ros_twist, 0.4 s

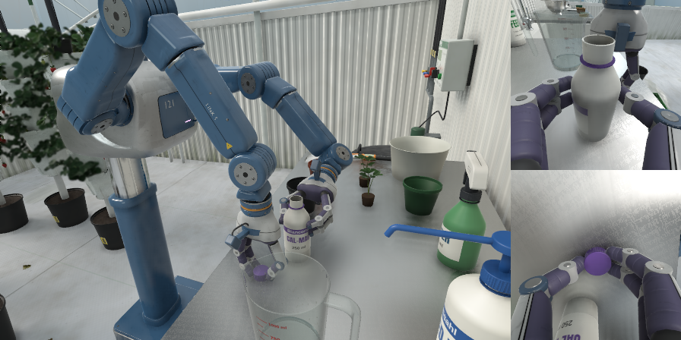R 544 -276 18, -1 0 -100, -98 21 1, 23, tips 0 -20 145, 12 20 146, -12 20 147. L 594 -182 86, -17 -95 -27, -98 17 0, 49, tips 0 33 145, 12 -33 146, -12 -33 146. Camera 760 -716 451, -40 83 -39, 91 40 -8

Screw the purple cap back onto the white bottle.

right_twist: {linear: {x: 0.000, y: 0.001, z: 0.126}, angular: {x: 0.00, y: 0.00, z: 0.00}}
right_gripper: {position: 0.009}
right_thumb: {thumb_x: 0.000, thumb_y: 0.000, thumb_z: 0.000}
right_index: {index_x: 0.000, index_y: 0.000, index_z: 0.000}
right_middle: {middle_x: 0.000, middle_y: 0.000, middle_z: 0.000}
left_twist: {linear: {x: 0.000, y: 0.000, z: 0.000}, angular: {x: 0.00, y: 0.00, z: 0.00}}
left_gripper: {position: 0.034}
left_thumb: {thumb_x: 0.000, thumb_y: 0.000, thumb_z: 0.000}
left_index: {index_x: 0.000, index_y: 0.000, index_z: 0.000}
left_middle: {middle_x: 0.000, middle_y: 0.000, middle_z: 0.000}
